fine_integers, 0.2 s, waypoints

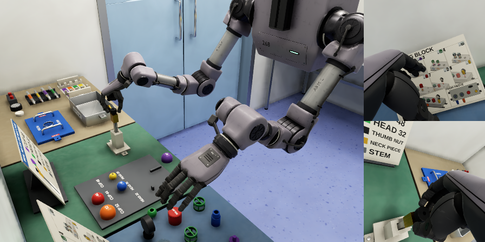R 549 -421 194, -1 0 -100, 73 -68 -1, 30, tips 15 25 125, 22 69 125, 5 70 125, -11 40 64, -27 38 58. L 646 210 285, 31 -24 -92, -95 -17 -28, 96, tips 15 12 123, 26 -105 124, 5 -106 125, -16 -106 122, -40 -102 103. Base. Camera 964 691 819, -48 -71 -51, -82 57 -1
54878,-42088,19394,-28777,-12582,178,2980,1477,2472,12456,2246,6901,12486,500,7002,12549,-1131,3961,6394,-2711,3776,5772,64563,20959,28549,-22980,20134,-6304,9600,1502,1196,12309,2592,-10541,12444,500,-10617,12531,-1612,-10634,12168,-3972,-10201,10319,0,0,0

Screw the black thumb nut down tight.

54795,-42118,19497,-24859,-19173,59,3080,1491,2470,12471,2232,6955,12534,500,7020,12546,-1146,3991,6505,-2713,3773,5902,64568,20928,28546,-22979,20124,-6303,9600,1500,1195,12310,2592,-10540,12445,500,-10616,12531,-1612,-10633,12168,-3972,-10201,10319,0,-1,-1
